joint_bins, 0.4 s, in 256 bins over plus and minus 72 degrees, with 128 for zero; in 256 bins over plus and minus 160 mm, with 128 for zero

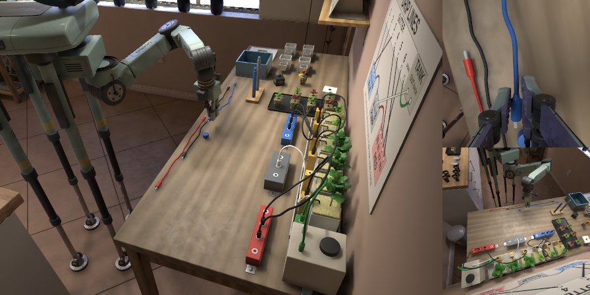R joints -46 109 75 119 75 100 -129, 632 -84 71, 11 15 -98, 81 -58 1, 11. Torso joints 585. Base. Camera 610 -1104 724, 4 78 -63, 100 -6 -1

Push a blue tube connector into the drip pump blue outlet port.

163 143 144 130 162 138 132 0 128 128 128 128
